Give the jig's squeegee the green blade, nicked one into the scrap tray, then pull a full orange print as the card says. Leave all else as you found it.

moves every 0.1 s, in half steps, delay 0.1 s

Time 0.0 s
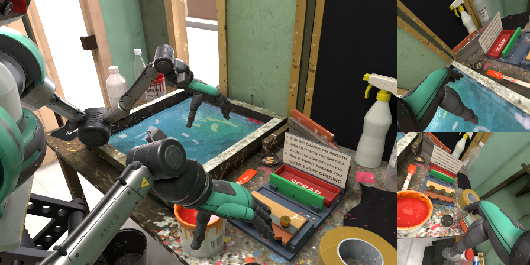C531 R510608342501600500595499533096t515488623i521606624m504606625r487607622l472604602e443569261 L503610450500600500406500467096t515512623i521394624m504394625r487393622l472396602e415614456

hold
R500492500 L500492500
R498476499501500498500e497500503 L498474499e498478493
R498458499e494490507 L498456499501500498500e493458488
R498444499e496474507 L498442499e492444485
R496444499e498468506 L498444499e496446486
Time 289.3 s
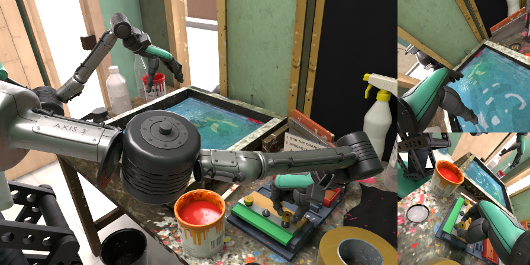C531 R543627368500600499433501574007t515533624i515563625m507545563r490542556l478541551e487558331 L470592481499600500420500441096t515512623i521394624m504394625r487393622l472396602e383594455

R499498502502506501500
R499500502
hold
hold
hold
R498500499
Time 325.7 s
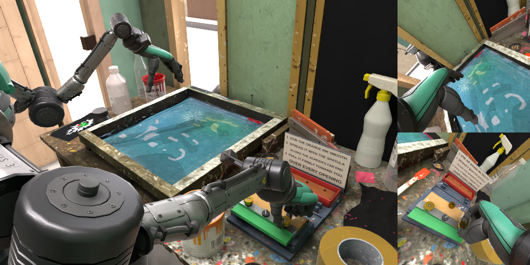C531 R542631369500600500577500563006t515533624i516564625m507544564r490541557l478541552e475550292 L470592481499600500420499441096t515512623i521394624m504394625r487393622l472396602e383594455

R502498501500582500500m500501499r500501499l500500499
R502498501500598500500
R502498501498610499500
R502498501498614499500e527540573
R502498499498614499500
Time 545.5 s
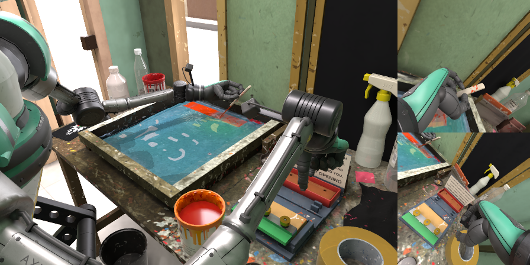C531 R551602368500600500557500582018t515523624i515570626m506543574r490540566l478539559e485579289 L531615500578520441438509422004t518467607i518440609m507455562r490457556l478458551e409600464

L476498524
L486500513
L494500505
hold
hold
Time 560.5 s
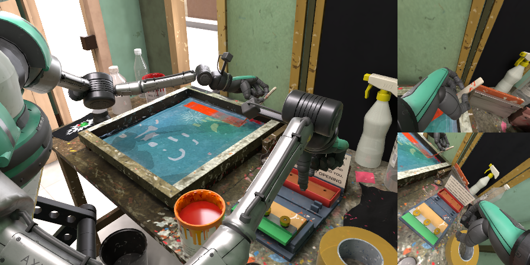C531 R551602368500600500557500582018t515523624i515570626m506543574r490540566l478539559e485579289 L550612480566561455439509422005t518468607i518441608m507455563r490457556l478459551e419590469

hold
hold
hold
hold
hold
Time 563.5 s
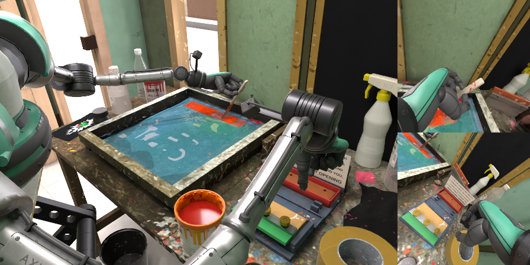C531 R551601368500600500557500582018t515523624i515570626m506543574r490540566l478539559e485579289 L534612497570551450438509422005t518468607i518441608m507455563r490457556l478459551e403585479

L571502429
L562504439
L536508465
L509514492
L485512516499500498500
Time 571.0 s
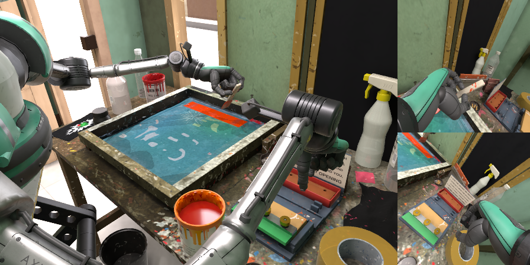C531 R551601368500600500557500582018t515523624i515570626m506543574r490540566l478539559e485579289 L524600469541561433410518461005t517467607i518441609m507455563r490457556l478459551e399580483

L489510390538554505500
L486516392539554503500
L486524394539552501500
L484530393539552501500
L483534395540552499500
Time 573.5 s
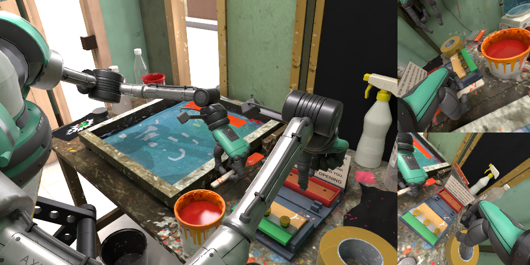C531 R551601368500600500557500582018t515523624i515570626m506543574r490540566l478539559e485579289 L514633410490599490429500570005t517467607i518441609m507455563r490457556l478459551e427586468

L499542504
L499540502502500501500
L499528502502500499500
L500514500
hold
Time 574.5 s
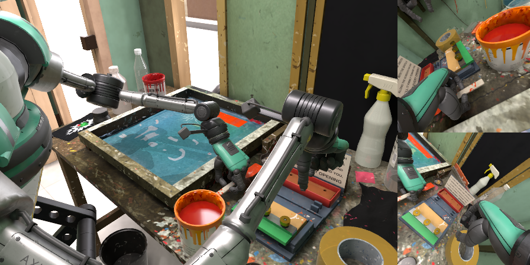C531 R551602368500600500557500582018t515523624i515570626m506543574r490540566l478539559e485579289 L514643411491599492429499570005t517467607i518441609m507455563r490457556l478459551e426589466

L500510500
L500510500
L500512500
L500512500
L500510500
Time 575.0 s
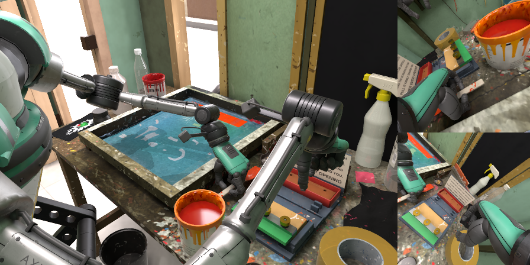C531 R551602368500600500557500582018t515523624i515570626m506543574r490540566l478539559e485579289 L514646411491599492429499570005t517467607i518441609m507455563r490457556l478459551e426590465

L500510500
L500510500
L500510500
L500508500
L498506499
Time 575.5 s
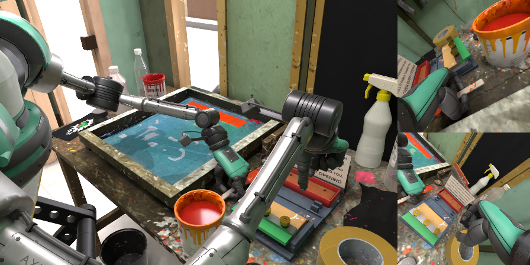C531 R551602368500600500557500582018t515523624i515570626m506543574r490540566l478539559e485579289 L514649411491599492429499570005t517467607i518441609m507455563r490457556l478459551e426591464

L498504499
L500504500
L500504500
L500504500
L500504500
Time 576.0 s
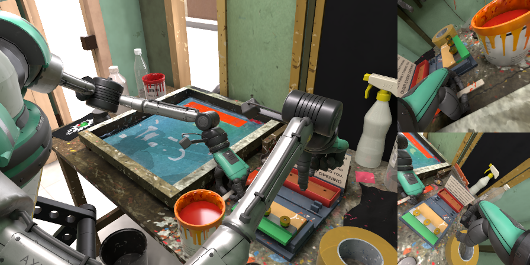C531 R551602368500600500557500582018t515523624i515570626m506543574r490540566l478539559e485579289 L514651411491599492429499570005t517467607i518441609m507455563r490457556l478459551e426591464

L500504500
L500506500
L500498500
hold
hold
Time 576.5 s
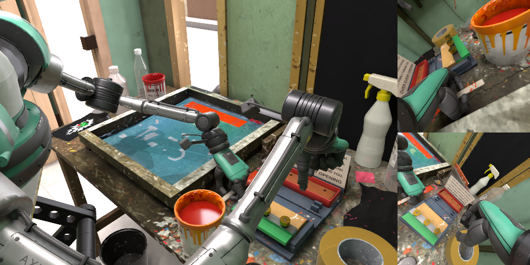C531 R551601368500600500557500582018t515523624i515570626m506543574r490540566l478539559e485579289 L514651411491599492429499570005t517468607i518441608m507455563r490457556l478459551e426592463

hold
hold
hold
hold
Lt501492496i501508496
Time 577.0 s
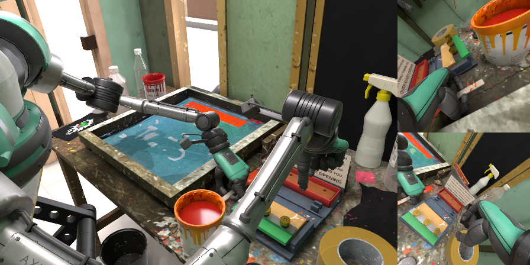C531 R551601368500600500557500582018t515523624i515570626m506543574r490540566l478539559e485579289 L514651411491599492429499570005t517468607i518441608m507455563r490457556l478459551e426591463

Lt500498499i500502499
Lt500501500i500499500
Lt500502500i500498500
Lt500503500i500498500
Lt500503500i500498499
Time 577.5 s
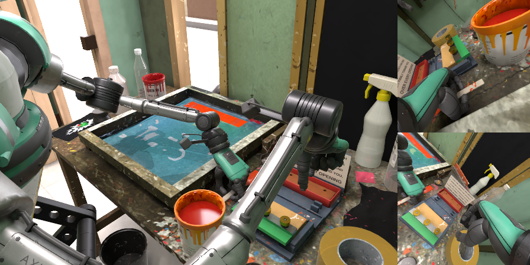C531 R551601368500600500557500582018t515523624i515570626m506543574r490540566l478539559e485579289 L514651411491599492429499570007t517469607i518439609m507455563r490457556l478459551e426591463

Lt500503500i500496500m500500501
Lt500501500m500501503r500501502l500501501
Li499496500m500501503
Li499496500l500500501
Lr500500501l501500501
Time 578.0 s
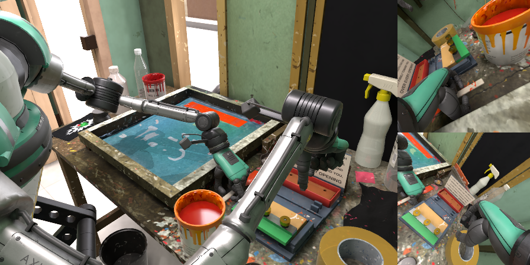C531 R551601368500600500557500582018t515523624i515570626m506543574r490540566l478539559e485579289 L514651411491599492429499570011t517472607i518436608m507456565r490458558l478459551e426591463

Li499496500l501500501
L502496499
Ll500500501
L502494499
L502490499i500496501
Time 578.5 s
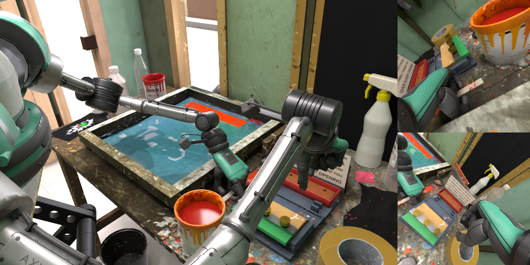C531 R551601368500600500557500582018t515523624i515570626m506543574r490540566l478539559e485579289 L514651411491599492429499570011t517472607i518435608m507456566r490458559l479459553e425592464

L503484497
L503478497
L501472496
L501466498
L500464500i500502500m500501504r500502503l500500502
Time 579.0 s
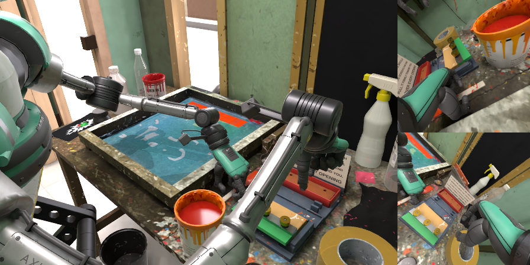C531 R551601368500600500557500582018t515523624i515570626m506543574r490540566l478539559e485579289 L514647411492599492429500570013t517472607i518432608m507456566r490458559l478459553e426591464

L500466500i500503499m500500506r500501505
L500476500i500503499m500500506r500501505
L500488500m500500504r500500504l500500502
Lm500500503
Lr500500502
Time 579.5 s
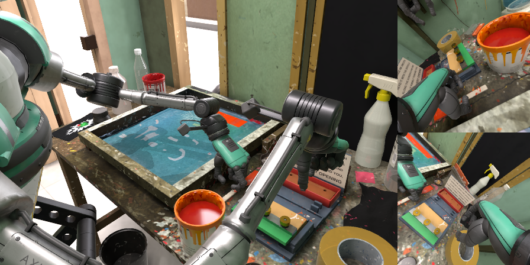C531 R551602368500600500557500582018t515523624i515570626m506543574r490540566l478539559e485579289 L514640411491599492429499570011t517472607i518434608m507456572r490459564l478460555e426589466

Ll500500502
R500496500 L500496500
R500484500e496492505 L500484500l501501503e498494493
R498468499501500498500e491478508 L500468500e494484486
R498450499e490464512 L500454500l501501501e492472479
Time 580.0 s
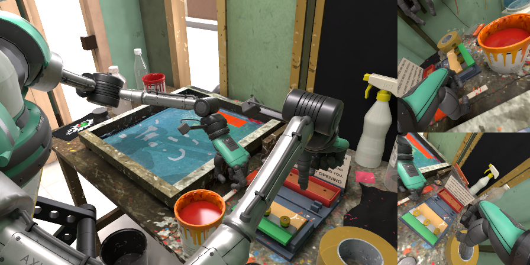C531 R551601368500600500557500582018t515523624i515570626m506543574r490540566l478539559e485579289 L514639411491599492429499570011t517472607i518435608m507456574r490460566l478460559e426588466

R496444499e492456514 L500444500e492466479
R498448499e492456512 L498448499e493462481
R500458500e491456510 L500456500e494462484
R502462501e491458510 L500462500e494462486
R499460502e493458510 L500458500e494462486
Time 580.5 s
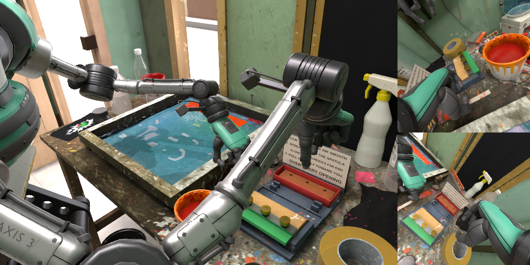C531 R551587367501600500557500582018t515523624i515570626m506543574r490540566l478539559e482568292 L514626411491599492429499570011t517472607i518435608m507456574r490460566l479461560e424579461

R499460502e491460510 L498462499e494464486
R500462500e491460510 L498464499e494464484
R501466498e491460510 L500466500e495464482
R500476500e489464509 L500474500e494468479
R500492500499500502500e491484508 Le495486482
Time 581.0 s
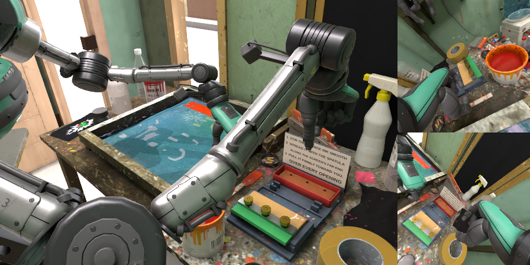C531 R551577368500600500557500582018t515523624i515570626m506543574r490540566l478539559e480557295 L514616411491599492429499570011t517472607i518435608m507456574r490460566l479461560e423570457

hold
L500504500
hold
hold
hold
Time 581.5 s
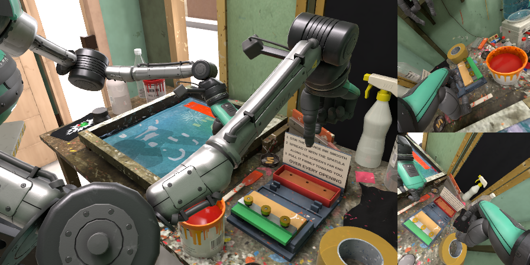C531 R551576368499600500557501582018t515523624i515570626m506543574r490540566l478539559e479555296 L514615411491599492429499570011t517472607i518435608m507456574r490460566l479461560e422568454

Rt500497501i500504501m500500504
Rt500487502i501516502m499501518
Rt500475501i503525501m498526543
Rt500470498i507527498m499551545
Rt500477497i506519497m500559529
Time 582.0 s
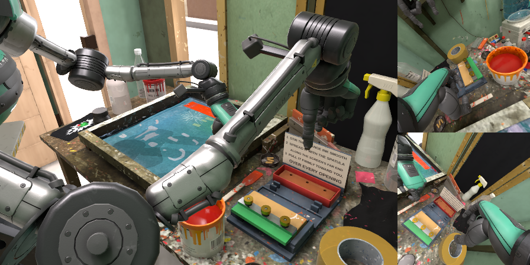C531 R551576368500600500557500582041t515510626i516587628m505546597r490540566l478539559e479555296 L514615411491599492429499570011t517472607i518435608m507456574r490460566l479461560e422568454

Ri505510497m502536507
Rm502518500
hold
hold
hold
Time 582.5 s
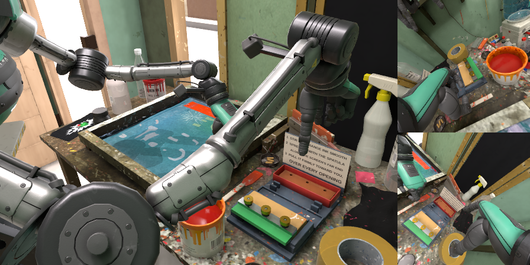C531 R551576368500600500557500582096t515488623i523602626m506606625r490540566l478539559e479555296 L514615411491599492429499570011t517472607i518435608m507456574r490460566l479461560e422568454

hold
R497508503500502500500 L499488504500498500500t500503499i500497500
R493520504500504500500 L495478509501496502500
R487538509500506500500 L491466522503490505500t500503500
R485550510500508500500 L485458537504484507500
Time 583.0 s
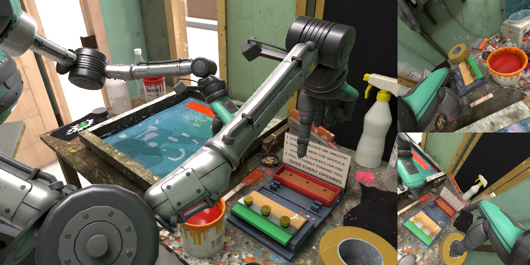C531 R551578368500600500558500582096t515488623i523602626m507607625r490540566l478539559e479556296 L514613412491599492428499569014t517474606i518432608m507456574r490460566l479461560e422567455

R481560513500510500500 L477450558505476510500
R480564513500510500500 L470448574507470512500
R480564513500510500500 L464452585508464515500
R481564513500510500500 L461454589508462515500
R481564513500510500500 L461454591509460513500
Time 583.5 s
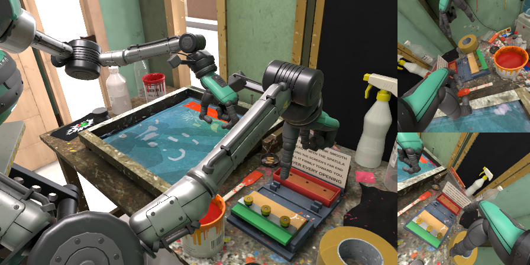C531 R546594371499600500564501577096t515488623i523602626m507607625r490540566l478539559e473563295 L507601428483598494414488550016t517475607i517432608m507456574r490460566l479461560e416563465

R480566513498510499500 L460454592509458513500
R482564511498508499500 L459456590507456512500
R486562511500508500500 L459454590507456511500
R492558506 L459454590507456511500
R495552503 L457452589508456509500
